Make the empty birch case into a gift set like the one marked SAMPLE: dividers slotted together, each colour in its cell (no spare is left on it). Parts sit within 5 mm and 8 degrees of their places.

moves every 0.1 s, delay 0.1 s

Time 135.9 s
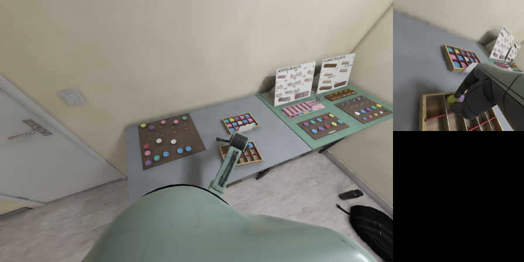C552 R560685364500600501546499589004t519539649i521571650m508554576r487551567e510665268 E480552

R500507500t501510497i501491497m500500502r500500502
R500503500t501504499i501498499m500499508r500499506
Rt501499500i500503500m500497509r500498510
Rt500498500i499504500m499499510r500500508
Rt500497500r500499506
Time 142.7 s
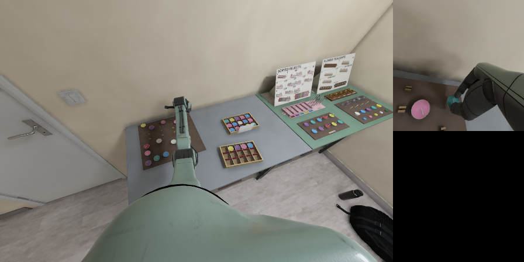C552 R479682433501600503517497599005t519538649i522571650m508553580r487550571e488638317 E480552

R529492471499503500500t501506498i501493498r500501500
R534495466499504500500t501508498i501492498m500500499r500501499
R536497464499505500500i501491498m500501497r500501498
R537499463499505500500t501510497i501491497r500501497
R537501463499504500500t501511497i501490497m500501497
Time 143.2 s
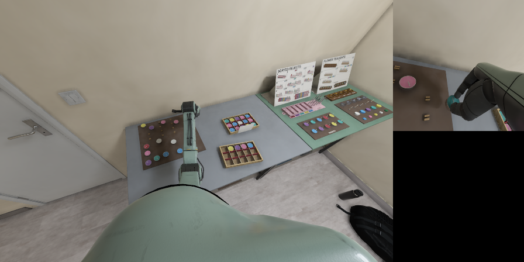C552 R496678416500600503524497597005t519538649i522570650m508554578r487551570e494649304 E480552

R537501462499504499500
R537501462499505499500
R537501463498505500500m500500499
R537501463498505500500
R537500463499505500500
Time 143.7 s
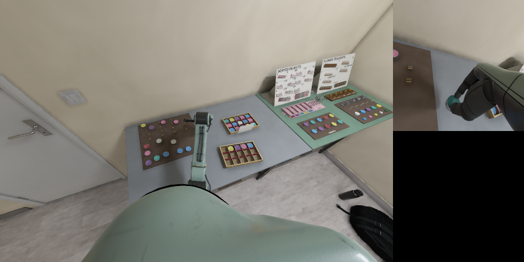C552 R516678395500600502533498594005t518538649i521571650m508554576r487551568e501658288 E480552

R537500463499504500500
R537501463499504500500
R536501463499505500500
R536502464499505499500
R533502467499504499500
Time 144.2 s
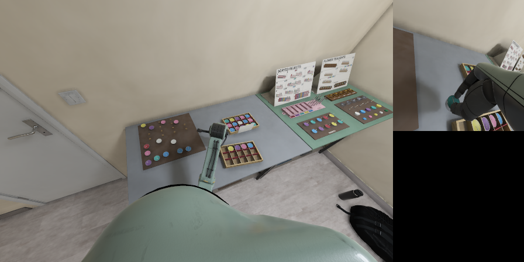C552 R536678374500600502541498591005t518538649i521571650m508554576r487551568e505664273 E480552

R527502472499504500500
R521502478499503500500
R514503486t502509498i502491497r499501499
R508503492499501499500t501506498i501494498
Rt501505499i500495499m500499502r500500501
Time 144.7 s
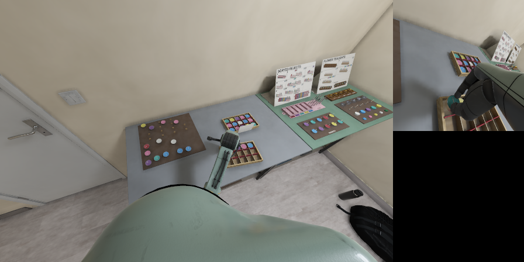C552 R548680362500600502545499589005t519538649i522570650m508554576r486552568e506666265 E480552

Rm500499503r500498503
Rm500499504
Ri501495498r500499503
R501501500
R502505501501500500500
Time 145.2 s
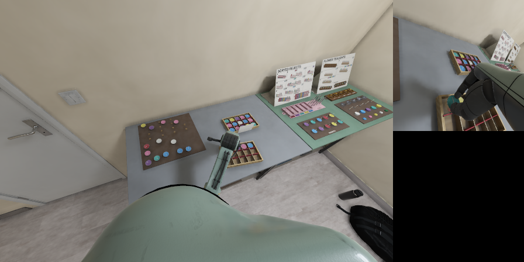C552 R548680362501600501546499589005t519538649i521570650m508553580r486550571e506666265 E480552

R502509501
R501512501
R500514500
R499512500
R500509500t501505499i500496499m500500501
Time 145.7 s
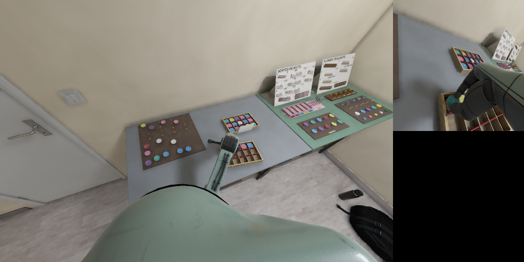C552 R549686362500600502546498589005t519538649i522570650m508553580r486550572e505666262 E480552

R500505500t501503499i500499499m500500503r500499503
R500502500t501500500i500503500r500499506
Rt500499500i499505500m500498506r500498508
hold
Rt500499500i499505501m500499505
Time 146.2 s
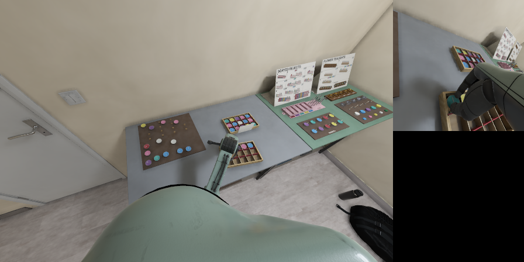C552 R549688362501600502546498589004t519538649i521572650m508552585r486548578e505666262 E480552

Rt500498500i499505501
R500501500i499506501m500501502
hold
R500500500t500497501i499506501
R500497500t500496501i499506501
R499491502i499506501
R496485504500499500500
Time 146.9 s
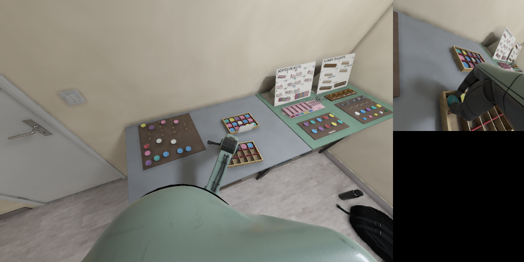C552 R549687362501600502546498589007t520538649i521576650m508552589r486548580e505666261 E480552

R489482508500498500500t500498500
R476483517500497500500i500499500
R465488525500497500500
R459493529499496500500
R456496531500495500500
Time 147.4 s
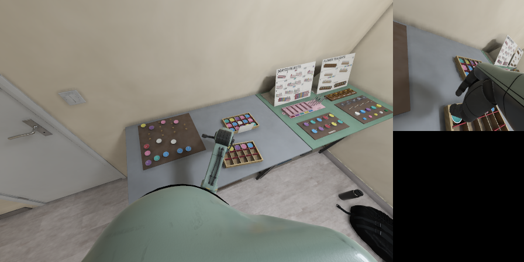C552 R539679369501600502542498591012t520534649i520579651m508552589r486548580e505665268 E480552

R455498532500495500500
R455499532500495501500
R455499532501495501500
R455500532501495500500
R455500532500495500500
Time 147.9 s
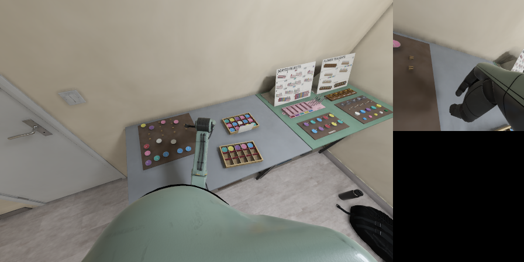C552 R511678389501600501533498594012t520534649i520578651m508552589r486548580e499661283 E480552

R455500531500496501500
R455499532501496501500
R456500532501495500500
R456500532501495500500
R456501531501495501500
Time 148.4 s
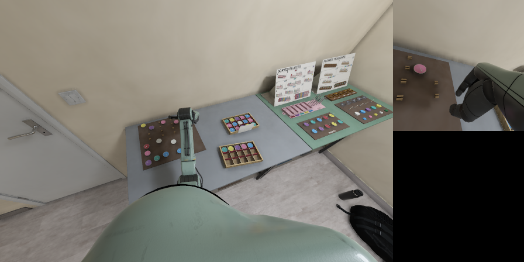C552 R489678405501600501526499597012t520534649i520578651m508552589r486548580e492655295 E480552

R456502531501495501500
R459504529501496500500
R466506525501497500500
R475508519501497501500
R485509511
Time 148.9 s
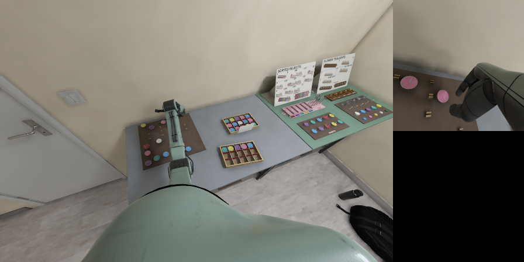C552 R466680421501600501518499598012t520534649i520578651m508552589r486548580e482644309 E480552

R494508505501499501500
R499505502
hold
hold
hold
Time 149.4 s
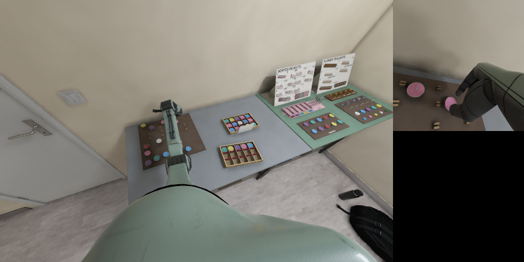C552 R461683424500600501516499599012t520534649i520578651m508552589r486548580e481642311 E480552

hold
R501506499
R501512499501500500500
R501512500
R500509500
R500505500
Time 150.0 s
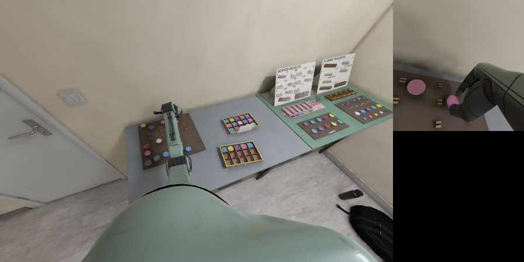C552 R462687424500600502516498599012t520534649i520578651m508552589r486548580e481643310 E480552

hold
hold
Rt500503500i501496500
Rt500506500i501493500
Ri501493500
Rt500506500i501493500
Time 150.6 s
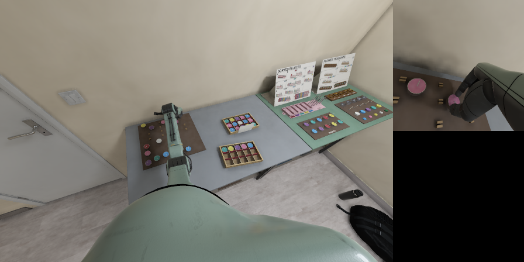C552 R462688424500600502516498599008t520536649i521575651m508552589r486548580e481643310 E480552

Rt500505499i500498499
Rt500502499i501495499
Rt500506498i501492497m500500499r500501498
Rt501510497i502487496m500500496r500500496
Rt501511497i502487496
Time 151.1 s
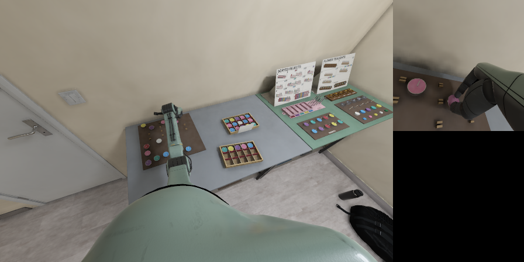C552 R462688424500600502516498599004t520539649i521572651m508552589r486548580e481643310 E480552

Rm500500496r500500496
Rm500500496r500500497
Rm500500496r500500497
Rm500500496r500501497
hold
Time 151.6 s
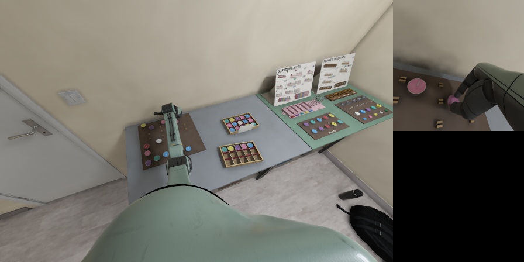C552 R462688424500600502516498599004t519539649i522571651m508552582r486548573e481643310 E480552

Rm500500496r500501497
R500500500
R500496500m500501497r500501497
R501490499
R504484498
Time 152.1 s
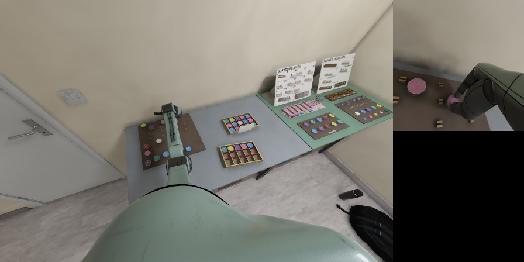C552 R462688424500600502516498599004t519539649i522571651m508553578r486550570e481643310 E480552

R509482496500501500500m500501499r500502498
R520484491499502500500
R531489485499502500500
R541494480500502500500
R546496478500503500500
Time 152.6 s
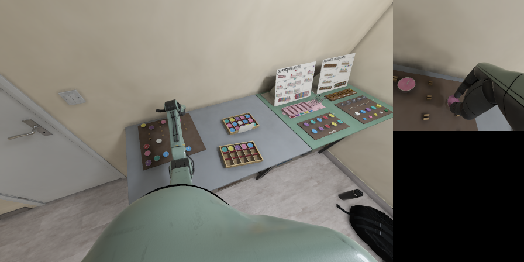C552 R470679420500600502518498598005t519538649i522571651m508554576r486552567e485646307 E480552

R548498477499503500500
R548499477499503499500
R547501477499504499500
R548501477499504500500
R548500477499503500500
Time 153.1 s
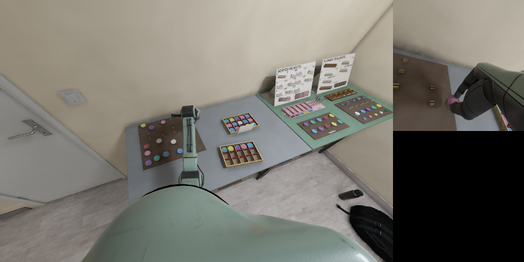C552 R496678407500600502524498597005t519538649i522571651m508554576r486552567e495654296 E480552

R548500477499503500500
R548500478500503499500
R547500478500503499500
R547500477499503500500
R547500477499504500500
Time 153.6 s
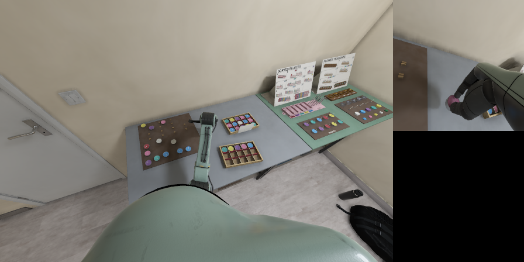C552 R523678395500600503529497596005t519538649i522571651m508554576r486552567e504659287 E480552

R547500478499504499500
R547500478499503499500
R547500477500503500500
R547500477500503500500
R548500477499503500500
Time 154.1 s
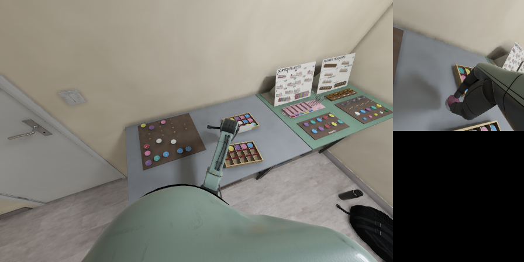C552 R549678382500600502535498594005t519538649i522571651m508554576r486552567e512660281 E480552

R547499477499504499500
R547499478500504499500
R547500478500503500500
R546501477500503500500
R544501478500503499500
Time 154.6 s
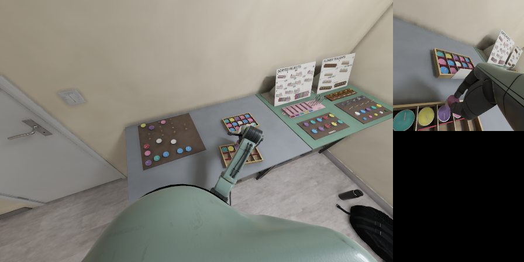C552 R575678369500600502541498591005t519538649i522571651m508554576r486552567e521660277 E480552

R538501482499503499500
R530502486
R520502490500502500500
R512502494
R506501497
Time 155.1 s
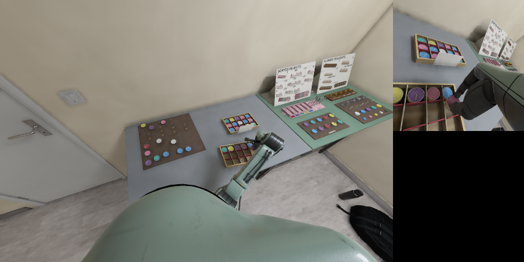C552 R594679360500600501545499589005t519538649i522571651m508554576r486552567e529658276 E480552

R502501499500500499500
hold
hold
R499504500
R499509500
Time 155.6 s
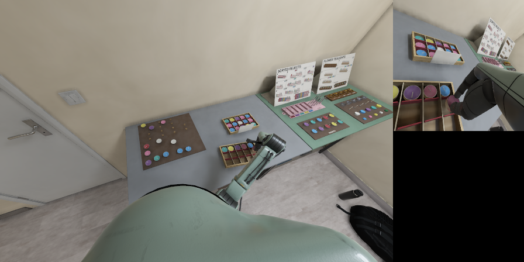C552 R596680359501600502545498589005t519538649i522571651m508554576r486552567e529658275 E480552

R499513500
R500514500
R500513500
R500510499
R500505499t501509497i501492497m500500502r500498503
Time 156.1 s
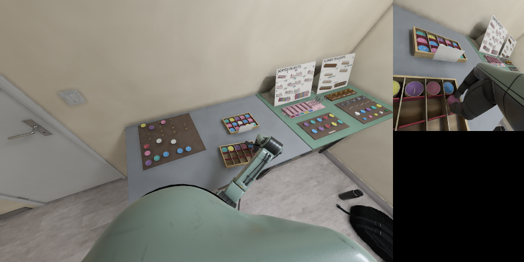C552 R596686359501600501545498589005t519538649i522571651m508554576r486552567e527659274 E480552

R500502500t501503499i500499499m500499504r500498506
Rt500499499i499504499m500499511r500497510
Rm500499507r500500508
Rt500498500i499504500r500499506
Ri499504500m499500503r500499504
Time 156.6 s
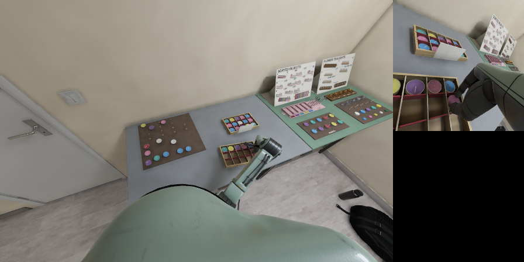C552 R596688359501600501545498589005t520538648i521573650m508553585r486549576e527659273 E480552

Ri499505501
hold
Rm500500502
R500498500t499497501i499505502m500500502
R499493500i499505501
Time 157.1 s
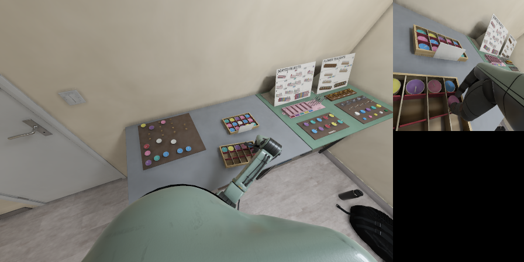C552 R596687359501600502545498589006t520539648i521574649m508553588r486548580e527659273 E480552

R496486501t499497501i499504501
R489482501500499500500t500498500
R475484501500498500500i500500499
R461488501500497500500i500499499
R450492502499496500500
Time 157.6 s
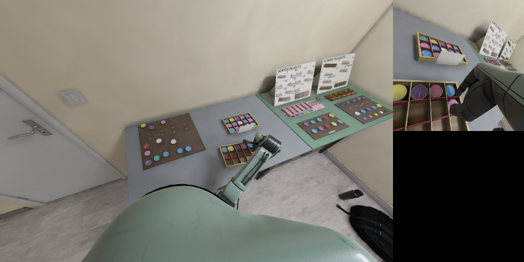C552 R590681360501600502544498590011t519535649i520578651m508553590r486548580e525660274 E480552

R445495503499496501500
R444498503500496501500
R445499502500496501500
R445500502500496501500
R444501503500496501500
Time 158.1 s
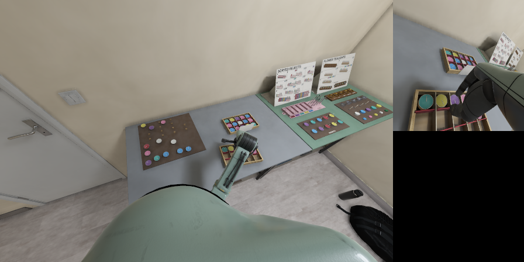C552 R561678361501600502538498593011t519535649i521577650m508553590r486548580e512664268 E480552

R444501503499495501500
R445500502499495501500
R445500502500496501500
R444500503500496501500
R444501502500496501500
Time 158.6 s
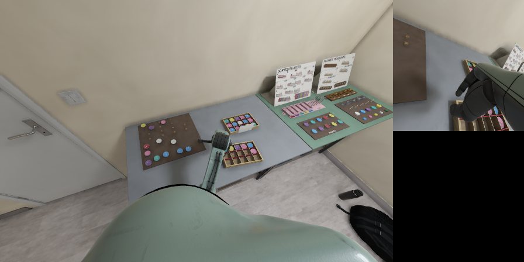C552 R530678362501600501530498595011t519535649i521577650m508553590r486548580e502667262 E480552

R445501502500496501500
R446502502500495501500
R448504503500495501500
R455506502500496501500
R464508501500497501500
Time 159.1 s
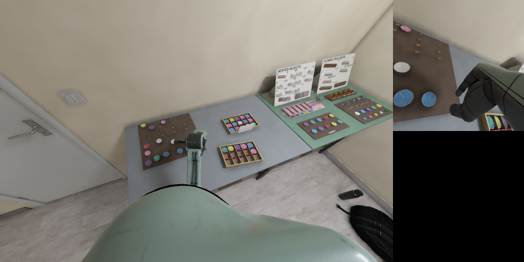C552 R499679364501600501522498597011t519535649i521577650m508553590r486548580e497667259 E480552

R477509501
R488509501500499501500
hold
R499502500
hold
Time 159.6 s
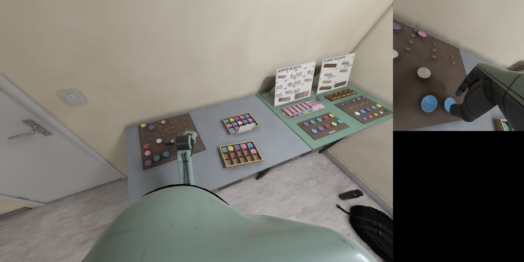C552 R488683364500600501520499598011t519535649i521577650m508553590r486548580e495667258 E480552

R500500500
R500501500
R501506499501499500500
R501511498
R500511498
R500509499
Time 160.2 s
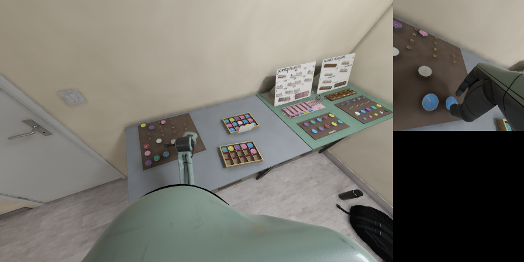C552 R488686364500600502519498598011t519535649i521577650m508553590r486548580e495668256 E480552

hold
hold
R500500500
Rt500504500i500497500
Rt500506500i500496500
Ri500496500
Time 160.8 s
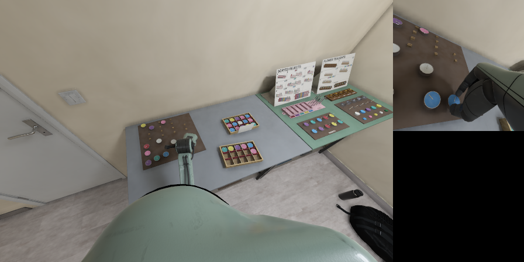C552 R488688363500600502519498598009t519536649i521576650m508553590r486548580e495668254 E480552

Rt500506500i500496500
Rt500505500i500501500
Rt500501500i500499500
Rt501504498i501495499m500500499r500500499
Rt501506497i501492498m500500496r500500497
Rr500500496
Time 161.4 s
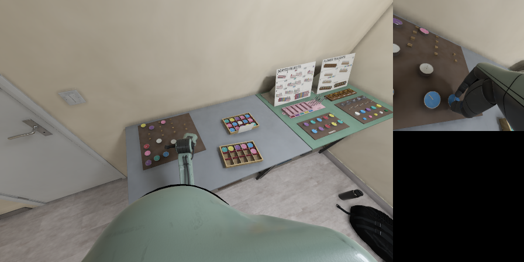C552 R488688364500600502519498598003t519541649i521574650m508553590r486548580e495668254 E480552

Rm500500496
Rm500500496r500500496
Rt500504499m500500496
Rt500502500i500498500m500500496r500501497
Rt500503499i500498499m500500496r500501497
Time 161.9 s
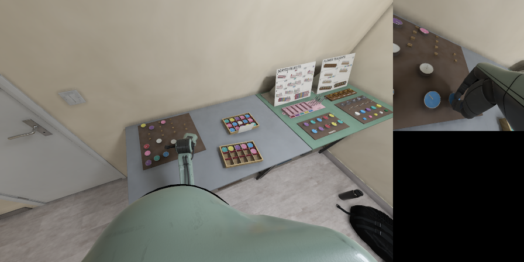C552 R488688363500600502519498598000t520547647i522567648m508553583r486548574e495668254 E480552

Rt500504499i500497499r500501497
Rt500502499i500499499r500500499
R500498500t499495501i499504501m500500503r500499503
R500495500t499488502i498510502m500501505r500499507
R500492500t499486502i498511502m500499508r500499507
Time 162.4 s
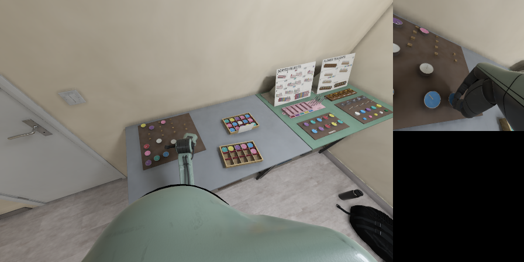C552 R488688363500600502519498598000t520548646i522566648m508553580r486549572e495668254 E480552

R500491500m500501505r500500505
R500491500t500495501m500500503r500500503
R500492501i500502500m500500502
R500495500
R500498500
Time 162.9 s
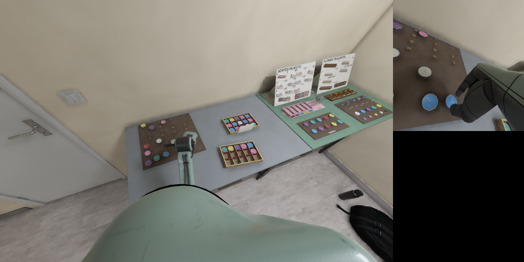C552 R488683364500600502519498598012t519534649i521577650m508553588r486548580e495668256 E480552

Rm500499501
hold
hold
R500507502
R501513504499500499500
R501513503
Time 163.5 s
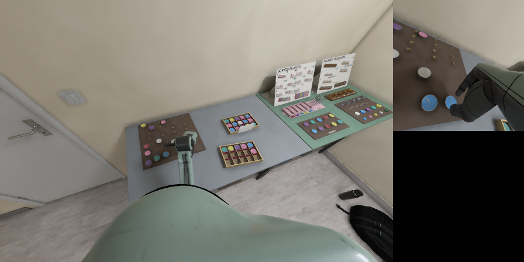C552 R488684364500600502519498598011t519534649i521578650m508552590r486548580e495667257 E480552

R500509502
R500505500
hold
hold
Rt500502500i500499500
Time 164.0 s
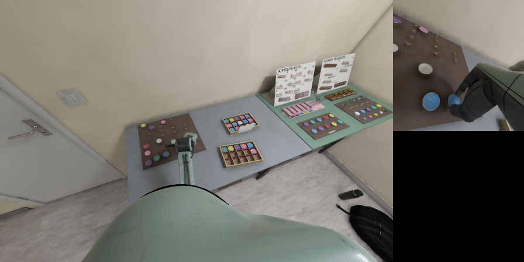C552 R488688365501600501519499598011t519534649i521578650m508552590r486548580e495668256 E480552

Rt500506500i500496500
hold
Rt500506500i500495500
R500501500t500506500i500495500
Rt500505500i500501500
Rt500501499i500498499
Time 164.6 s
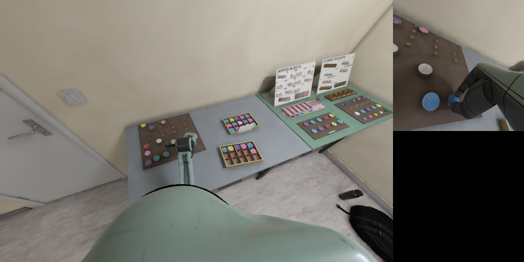C552 R488688365501600501519498598003t519541649i521574651m508552589r486548580e495668256 E480552

Rt501505498i501494498m500500499r500500499
Rt501508497i502490497m500500496r500500496
Rt501511497i502488497
Rm500500496r500500496
Rm500500496r500500497
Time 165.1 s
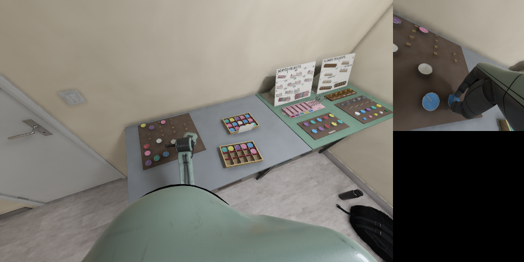C552 R488688365501600501519498598003t519541649i521574650m508552586r486548577e495668256 E480552

Rm500500496r500500497
Rm500500496r500501497
Rm500500496r500501497
hold
Rm500500496r500501497
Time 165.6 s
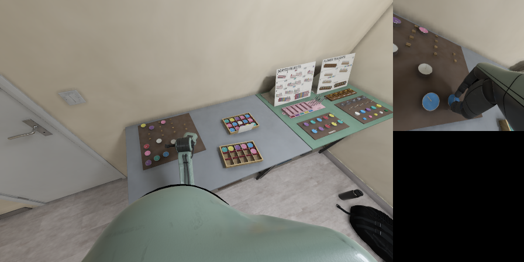C552 R488688365501600502519498598003t519541649i521574650m508552581r486549572e495668256 E480552

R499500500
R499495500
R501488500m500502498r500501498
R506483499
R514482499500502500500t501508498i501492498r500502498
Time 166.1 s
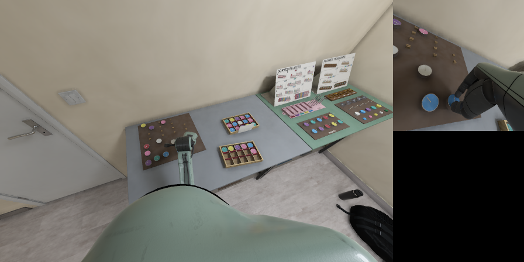C552 R488686365501600501519498598003t519541649i521574650m508553576r486550569e495667257 E480552

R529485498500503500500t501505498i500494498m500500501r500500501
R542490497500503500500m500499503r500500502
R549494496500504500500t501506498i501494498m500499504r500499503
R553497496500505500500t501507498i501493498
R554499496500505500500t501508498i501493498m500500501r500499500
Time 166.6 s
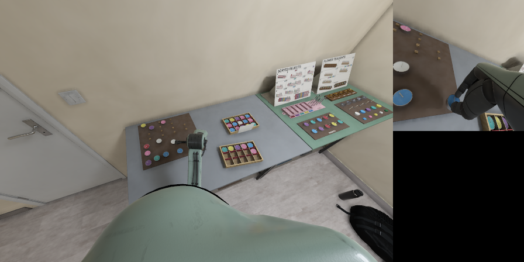C552 R506679363500600502524498597003t519541648i521573650m508553578r486551569e498667259 E480552

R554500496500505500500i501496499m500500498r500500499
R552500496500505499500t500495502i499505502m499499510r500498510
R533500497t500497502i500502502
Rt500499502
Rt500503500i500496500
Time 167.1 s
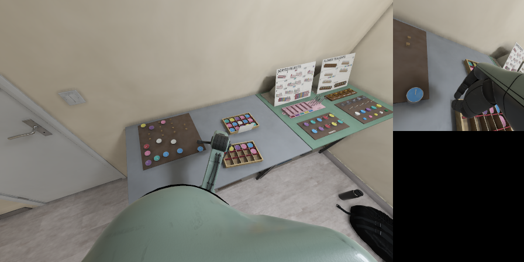C552 R532679361500600502531498595000t520545648i522570650m508552586r486548577e502667261 E480552

R499500500500500500500t500501500i500499500
R501499500t500494500i499505500
R501497500t500489500i499509500
R500495500t500489500i499510500
R499494500i499506500
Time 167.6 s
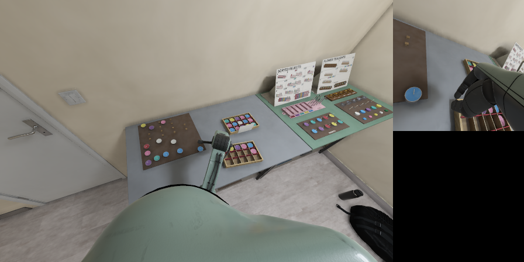C552 R533678361500600502531498595001t520541649i521571650m507552589r486549580e502667261 E480552

R499495500
R500496500
hold
R500499500
hold
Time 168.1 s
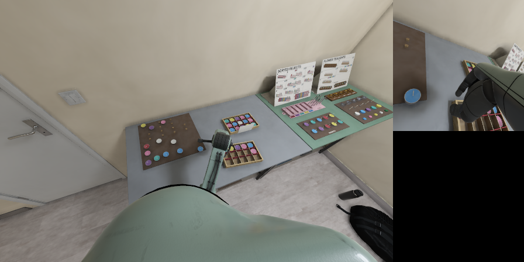C552 R533676361500600502531498595011t520535649i521577650m507552589r486549580e503666262 E480552

hold
R495501500
R490503501
R482506502500499500500
R474508502500498500500
R467509502500498500500
